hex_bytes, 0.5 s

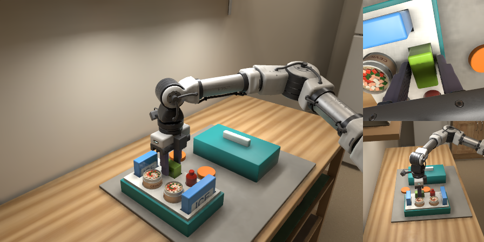R -24 475 683, 1 100 0, 66 -1 75, 39. Base. Camera 1413, 0 43 90, 100 -1 0

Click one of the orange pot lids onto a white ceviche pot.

8A78FB614800800800888800800800
